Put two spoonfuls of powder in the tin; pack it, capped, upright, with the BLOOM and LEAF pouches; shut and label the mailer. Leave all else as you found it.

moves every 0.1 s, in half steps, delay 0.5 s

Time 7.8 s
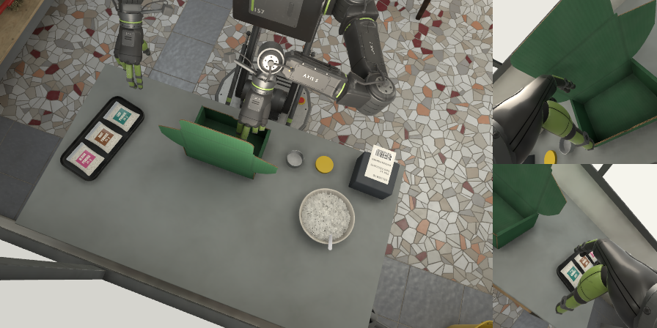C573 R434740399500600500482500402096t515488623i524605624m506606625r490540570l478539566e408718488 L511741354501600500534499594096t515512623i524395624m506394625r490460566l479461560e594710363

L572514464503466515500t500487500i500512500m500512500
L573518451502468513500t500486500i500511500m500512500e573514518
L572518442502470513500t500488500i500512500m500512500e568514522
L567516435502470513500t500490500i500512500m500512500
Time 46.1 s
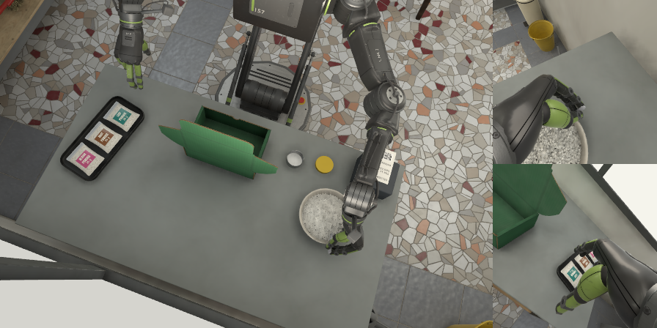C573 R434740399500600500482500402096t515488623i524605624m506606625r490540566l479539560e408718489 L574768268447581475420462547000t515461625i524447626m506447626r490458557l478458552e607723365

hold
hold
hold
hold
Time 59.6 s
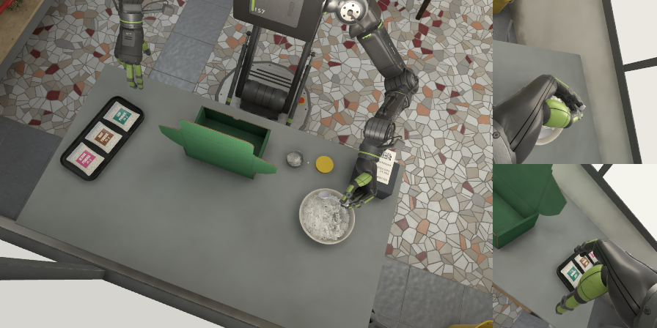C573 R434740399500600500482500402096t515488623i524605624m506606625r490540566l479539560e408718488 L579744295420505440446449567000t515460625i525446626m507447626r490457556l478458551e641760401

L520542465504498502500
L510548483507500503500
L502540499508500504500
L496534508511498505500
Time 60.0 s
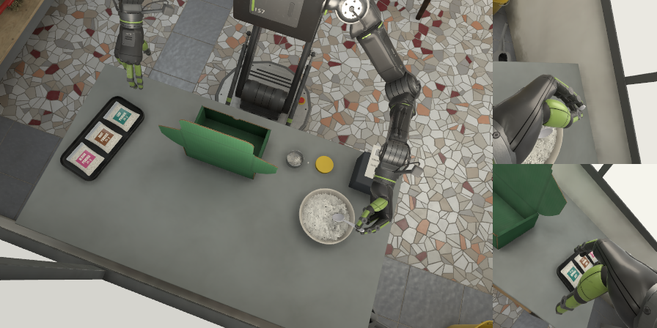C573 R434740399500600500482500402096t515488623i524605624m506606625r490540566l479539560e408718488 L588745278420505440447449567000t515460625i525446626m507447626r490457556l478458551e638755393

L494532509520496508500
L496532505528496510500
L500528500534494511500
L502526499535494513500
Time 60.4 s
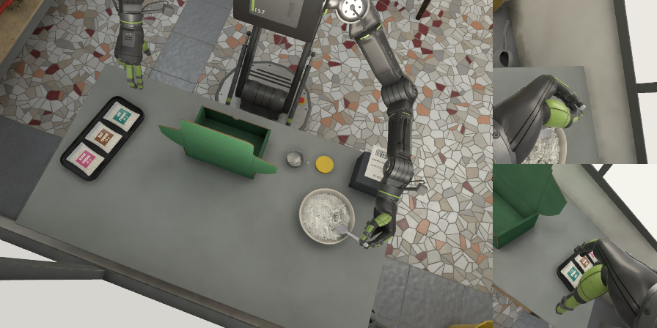C573 R434740399500600500482500402096t515488623i524605624m506606625r490540566l479539560e408718488 L592755271420506440448444564000t515460625i525446626m507448626r490457556l478458551e634755389

L502522499535494513500
L504518495535496513500
L508512490534498515500
L507508488533500516500
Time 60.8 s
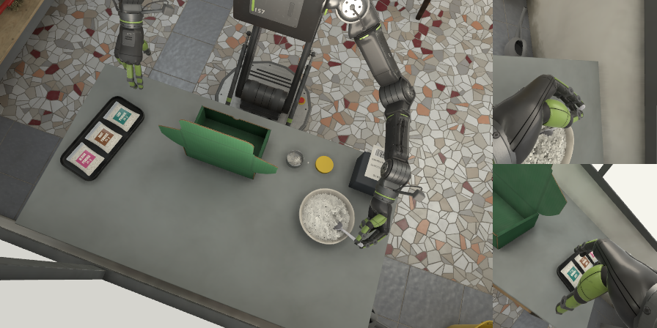C573 R434740399500600500482500402096t515488623i524605624m506606625r490540566l479539560e408718488 L591762272421510439450432553000t516461625i525446626m507448626r490457556l478458551e633756388

L508502490528502520500
L507498493526502524500
L504496495523502523500
L500490500520502523500
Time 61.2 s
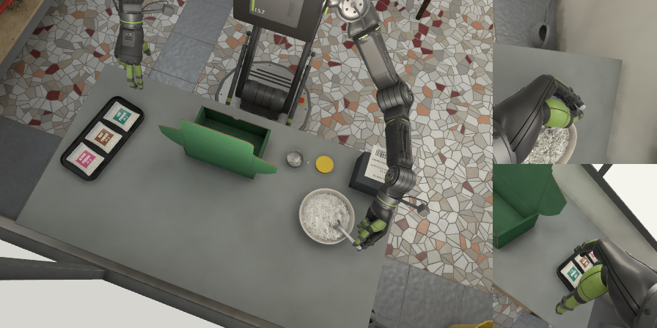C573 R434740399500600500482500402096t515488623i524605624m506606625r490540566l479539560e408718488 L592767271422519440456416531000t515461625i525446626m507448626r490457556l478458551e629752383

L498480504520502523500
L499476506518502519500
L498482504509500510500
hold
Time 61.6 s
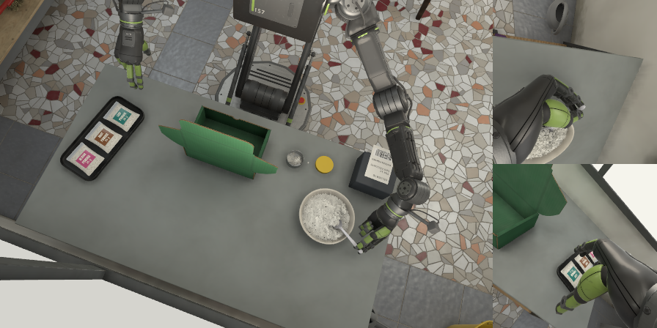C573 R434740399500600500482500402096t515488623i524605624m506606625r490540566l479539560e408718488 L594768269418518445472405511000t515461625i525446626m507447626r490457556l478458551e620744374

L501498502500500500500
hold
L499496503
L499496503
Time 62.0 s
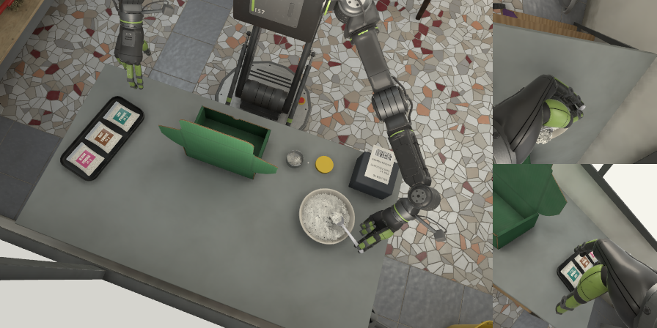C573 R434740399500600500482500402096t515488623i524605624m506606625r490540566l479539560e408718488 L593764269416513448485401500000t515461625i525446626m507447626r490457556l478458551e617737370

hold
hold
hold
L501496504
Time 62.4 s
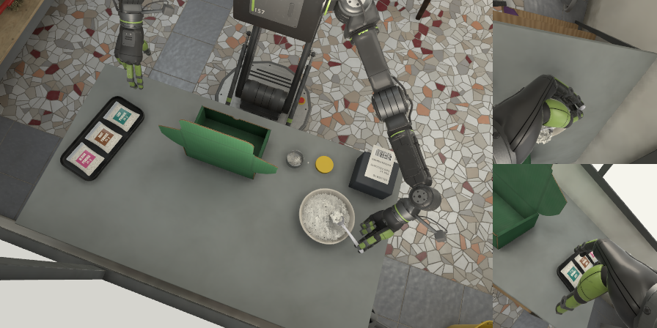C573 R434740399500600500482500402096t515488623i524605624m506606625r490540566l479539560e408718488 L593764269416513448485401499000t515461625i525446626m507447626r490457556l478458551e617736370

hold
L501496504
hold
hold
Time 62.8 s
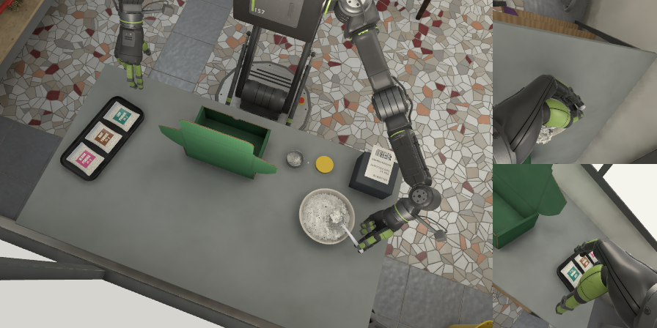C573 R434740399500600500482500402096t515488623i524605624m506606625r490540566l479539560e408718488 L593764269416513448485401499000t515461625i525446626m507447626r490457556l478458551e617737370

hold
L498498508
L494496516
L489496527
L484494537
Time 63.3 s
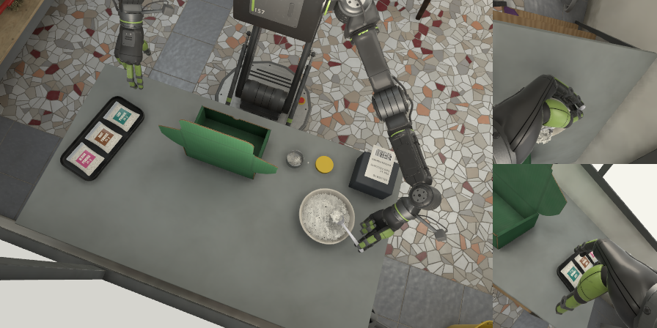C573 R434740399500600500482500402096t515488623i524605624m506606625r490540566l479539560e408718488 L593764269416513448485401499000t515461625i525446626m507447626r490457556l478458551e617737371

L479492548
L475488556e542536541
L474492558e542530541
L473496557e536526539
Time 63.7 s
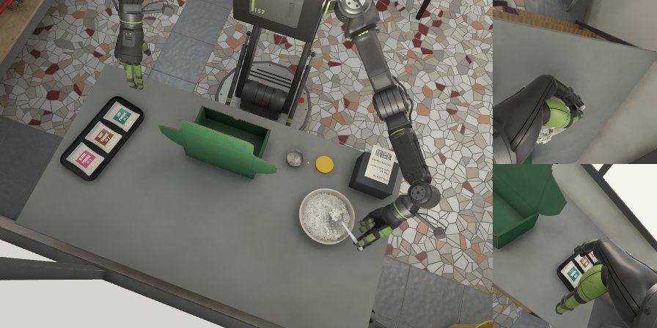C573 R434740399500600500482500402096t515488623i524605624m506606625r490540566l479539560e408718488 L592763271416513448485401499000t515461625i525446626m507447626r490457556l478458551e619740372

L471498558
L473498557
L473498557501504502500
L473498557
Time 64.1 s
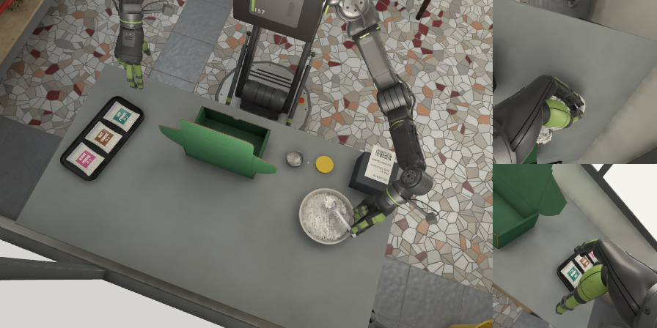C573 R434740399500600500482500402096t515488623i524605624m506606625r490540566l479539560e408718488 L587762283416513447485401499000t515461625i525446626m507447626r490457556l478458551e629750382

L473496557
L473496557
L473498557498502501500
L475502556
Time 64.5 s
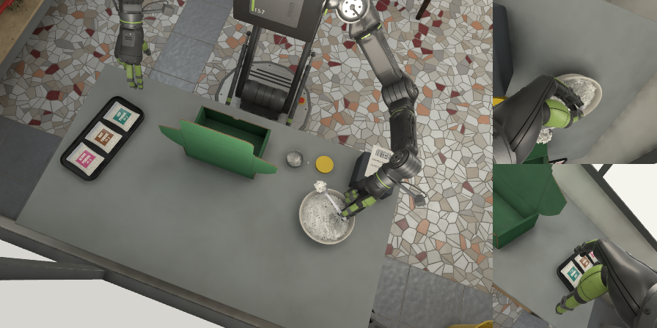C573 R434740399500600500482500402096t515488623i524605624m506606625r490540566l479539560e408718488 L582762294416513448485401499000t515461625i525446626m507447626r490457556l478458551e634754388

L475508553496502498500
L478512546492502496500
L485514532484502491500
L494514516476500485500
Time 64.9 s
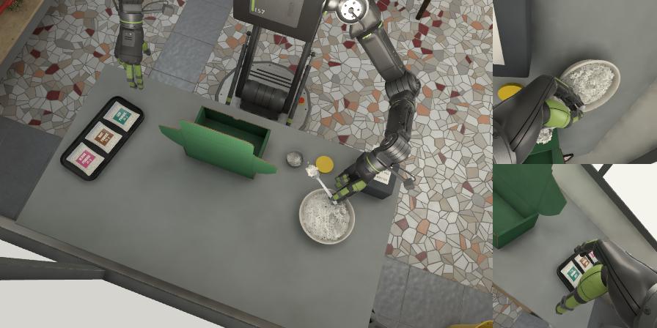C573 R434740399500600500482500402096t515488623i524605624m506606625r490540566l479539560e408718488 L576762306415513449486401499000t515461625i525446626m507447626r490457556l478458551e639757395

L496512508472500483500
L497510507472500483500
L496496508469500482500
L493480512468500481500
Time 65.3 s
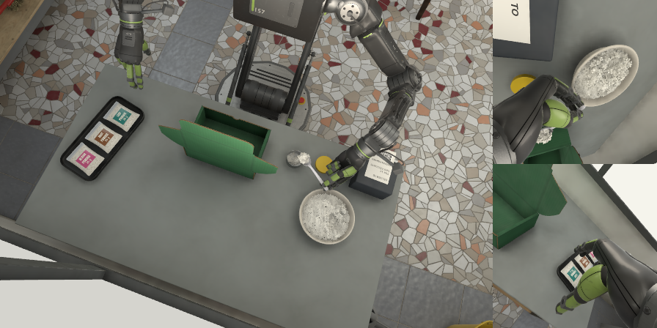C573 R434740399500600500482500402096t515488623i524605624m506606625r490540566l479539560e408718488 L570765317415512449483402506000t515461625i525446626m507447626r490457556l478458551e644759404

L493472514468500481500
L491472516468500481500e488524518
L491476516468500481500e483532521
L491478518468498481500e478538525
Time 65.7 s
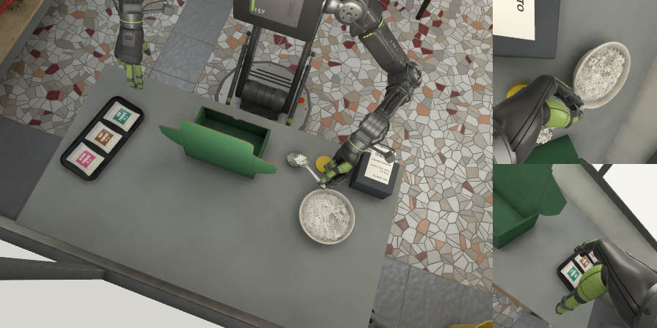C573 R434740399500600500482500402096t515488623i524605624m506606625r490540566l479539560e408718488 L570767318416512447472407524000t515461625i525446626m507447626r490457556l478458551e645761407

L490476521466498482500e475542527
L488476525465500480500e479536526
L486478526467500479500e485526524
L485480527468500481500e488520525
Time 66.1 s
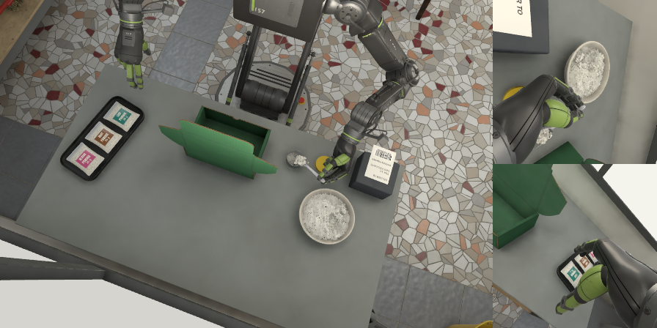C573 R434740399500600500482500402096t515488623i524605624m506606625r490540566l479539560e408718488 L568761321418510444458423548000t515461625i525446626m507447626r490457556l478458551e644765412

L483482528466500482500e485520527
L483484528466500482500e484524530
L482486531468500481500e482526534
L484488530469498482500e482522534
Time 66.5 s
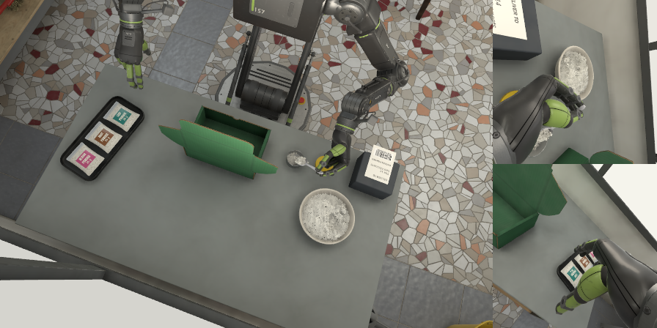C573 R434740399500600500482500402096t515488623i524605624m506606625r490540566l479539560e408718488 L566757325419508442449441563000t515461625i525446626m507447626r490457556l478458551e641771416

L489492519481498489500e488514522
L498496504496500498500
L507486486513502508500
L517476472526500517500
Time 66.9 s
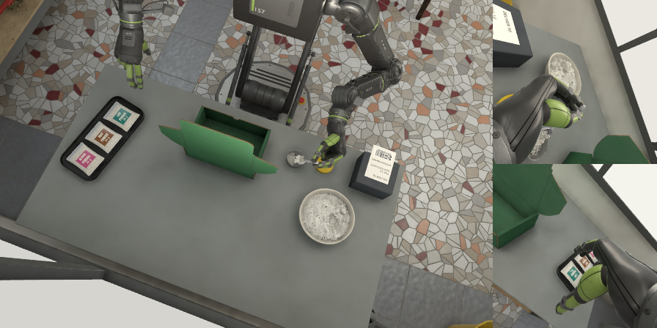C573 R434740399500600500482500402096t515488623i524605624m506606625r490540566l479539560e408718488 L562753331420505440443466575000t515461625i525446626m507448626r490457556l478458551e638775422

L526472453528500517500
L531472438524500515500
L537472422519500511500
L541474414514500507500e518452444
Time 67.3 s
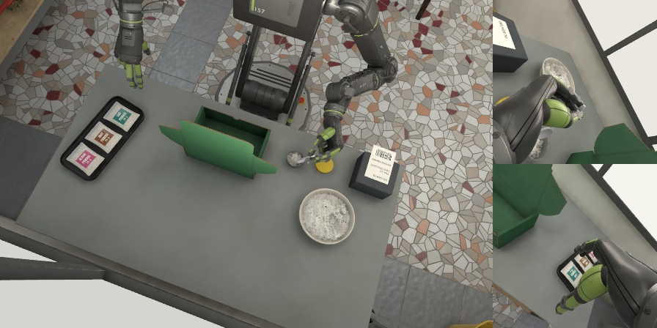C573 R434740399500600500482500402096t515488623i524605624m506606625r490540566l479539560e408718488 L560751334420504440441474577000t515461625i525446626m507448626r490457556l478458551e636777424

L546480414509500506500e518454454
L548488417505500504500
L550496420
L551500422
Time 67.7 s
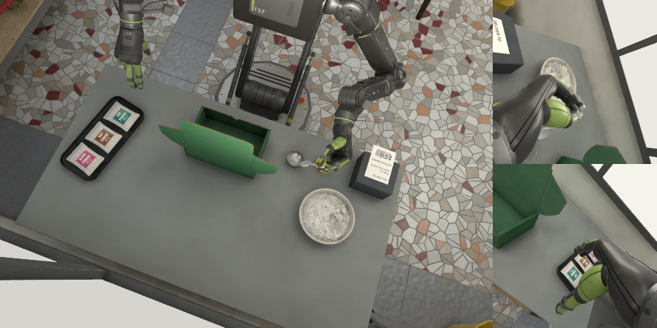C573 R434740399500600500482500402096t515488623i524605624m506606625r490540566l479539560e408718488 L565746323420506440444456571000t515461625i525446626m507448626r490457556l478458551e639771414

L551502422
L551504425
L549508426
L547516430503500501500
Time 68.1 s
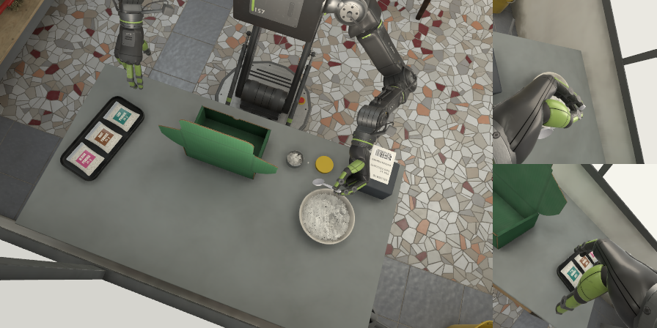C573 R434740399500600500482500402096t515488623i524605624m506606625r490540566l479539560e408718488 L575743304420506441446450568000t515461625i525446626m507448626r490457556l478458551e642762404

L535536445509500503500
L523556463516500509500
L513562479523500513500
L508558490527500515500e489498488
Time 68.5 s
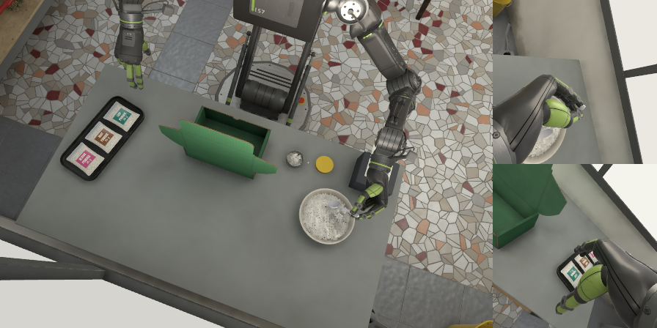C573 R434740399500600500482500402096t515488623i524605624m506606625r490540566l479539560e408718488 L586743288420506441446450568000t515461625i525446626m507448626r490457556l478458551e641757398

L502550496531500518500
L502546499534500518500
L500542500534500518500
L501538502531500518500i498505498m499508496
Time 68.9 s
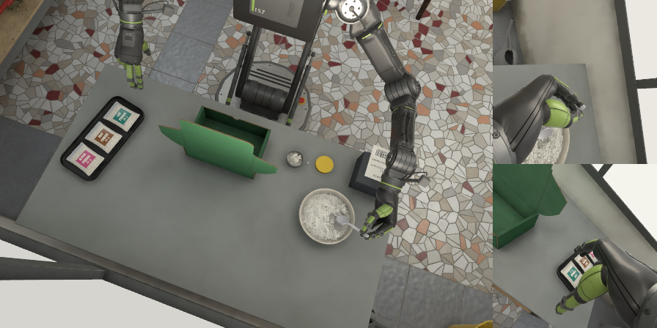C573 R434740399500600500482500402096t515488623i524605624m506606625r490540566l479539560e408718488 L593754276419508442450439562000t515461625i525446626m507448626r490457556l478458551e637755391

L499522503519500511500
hold
hold
hold
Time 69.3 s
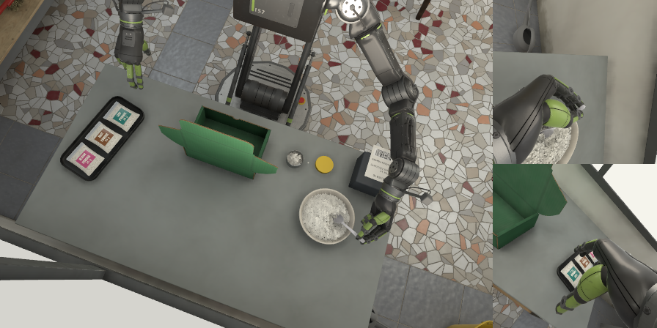C573 R434740399500600500482500402096t515488623i524605624m506606625r490540566l479539560e408718488 L593763275418510444458422547000t515461625i525446626m507448626r490457556l478458551e635754389

hold
hold
hold
hold
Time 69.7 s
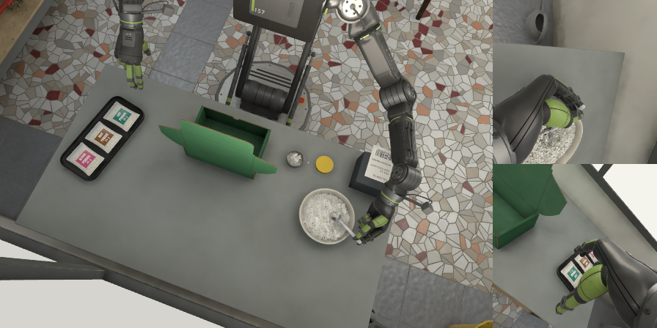C573 R434740399500600500482500402096t515488623i524605624m506606625r490540566l479539560e408718488 L593767275417511445464415537000t515461625i524445626m506448626r490457556l478458551e632754387

hold
hold
hold
hold
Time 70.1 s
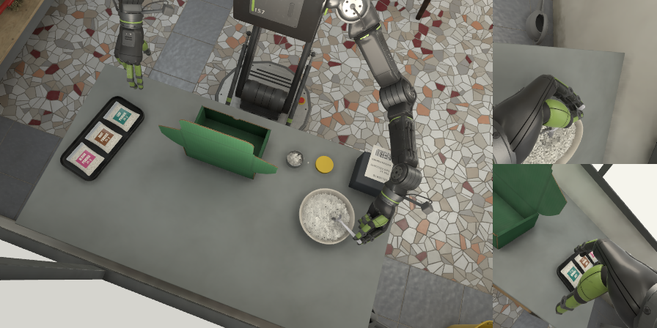C573 R434740399500600500482500402096t515488623i524605624m506606625r490540566l479539560e408718488 L593768275417511445464415537000t515461625i524445626m506448625r490457556l478458551e632754387

hold
hold
hold
Lt499488496m499507496
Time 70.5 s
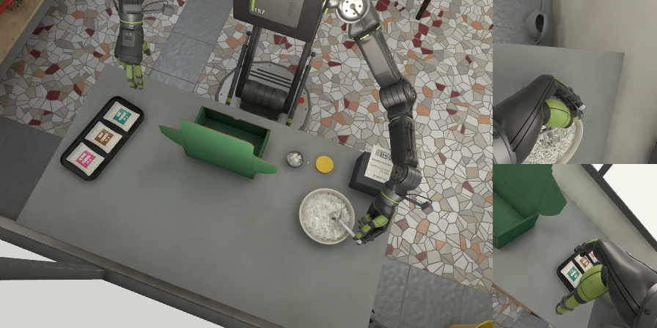C573 R434740399500600500482500402096t515488623i524605624m506606625r490540566l479539560e408718488 L593767275417511445464415538000t515461625i524445626m506448625r490457556l478458551e632754387

hold
hold
hold
hold
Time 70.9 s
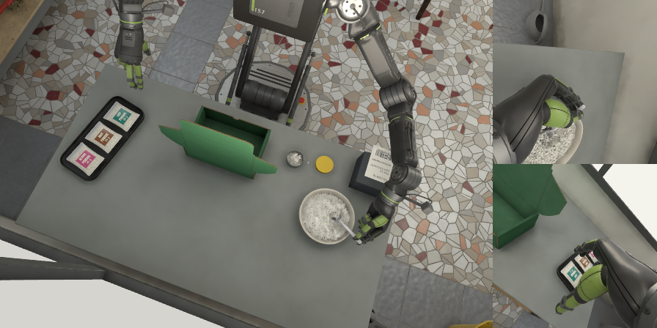C573 R434740399500600500482500402096t515488623i524605624m506606625r490540566l479539560e408718488 L593767275417511445464415538000t515461625i524445626m506448625r490457556l478458551e632754387

hold
hold
hold
hold
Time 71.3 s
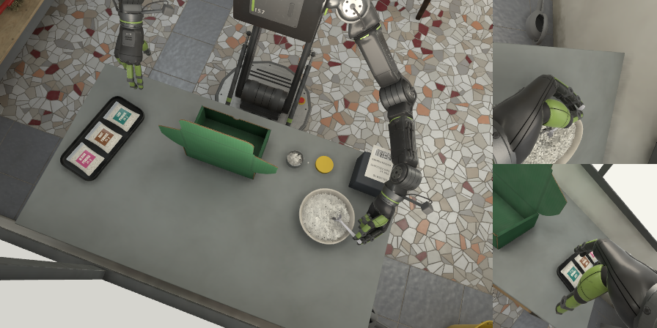C573 R434740399500600500482500402096t515488623i524605624m506606625r490540566l479539560e408718488 L593767275417511445464415538000t515461625i524445626m505448625r490457556l478458551e632754387

hold
hold
hold
hold
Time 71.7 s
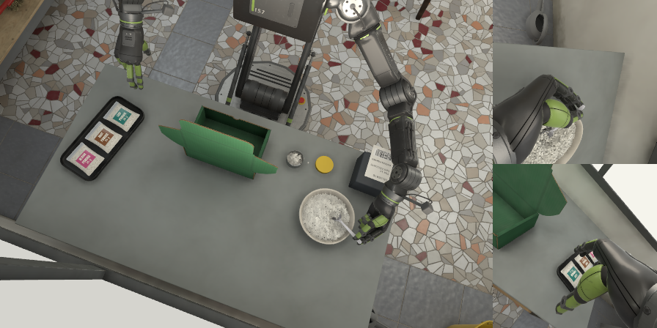C573 R434740399500600500482500402096t515488623i524605624m506606625r490540566l479539560e408718488 L593767275417511445464415538000t515461625i524445626m505448625r490457556l478458551e632754387

hold
hold
hold
hold
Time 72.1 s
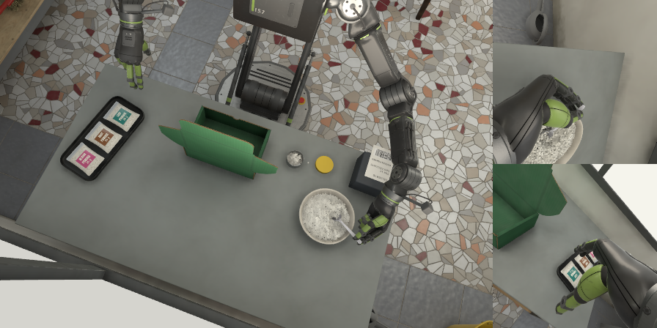C573 R434740399500600500482500402096t515488623i524605624m506606625r490540566l479539560e408718488 L593767275417511445464415538000t515461625i524445626m505448625r490457556l478458551e632754387

hold
Lt498488496
hold
hold
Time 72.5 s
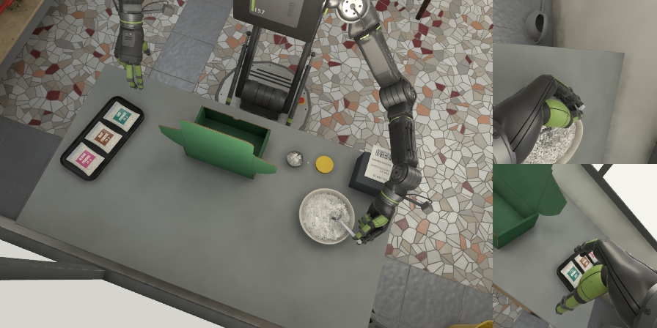C573 R434740399500600500482500402096t515488623i524605624m506606625r490540566l479539560e408718488 L593767275417511445464415538000t515461625i524445626m505448625r490457556l478458551e632754387

hold
hold
hold
hold
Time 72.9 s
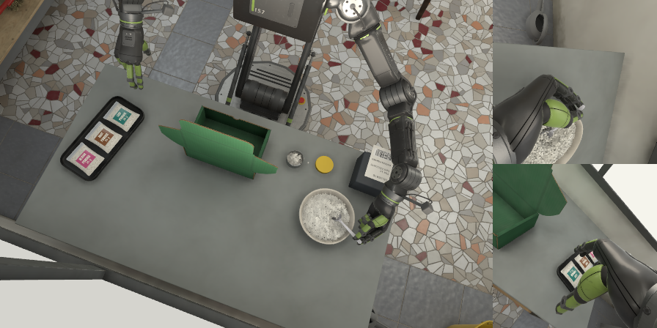C573 R434740399500600500482500402096t515488623i524605624m506606625r490540566l479539560e408718488 L593767275417511445464415538000t515461625i524446626m505448625r490457556l478458551e632754387

hold
hold
hold
hold
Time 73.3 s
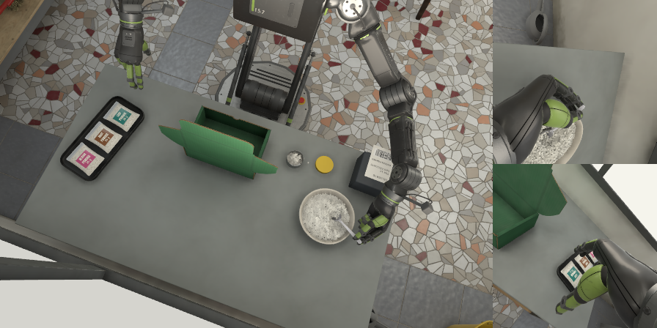C573 R434740399500600500482500402096t515488623i524605624m506606625r490540566l479539560e408718488 L593767275417511445464415538000t515461625i524446626m505448625r490457556l478458551e632754387

hold
hold
hold
hold
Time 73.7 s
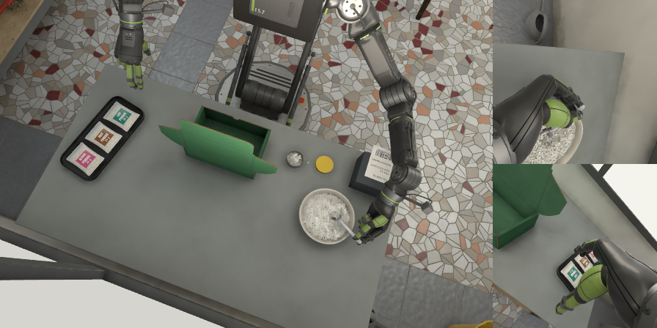C573 R434740399500600500482500402096t515488623i524605624m506606625r490540566l479539560e408718488 L593767275417511445464415538000t515461625i524446626m505448625r490457556l478458551e632754387

hold
Lm500506497
hold
hold
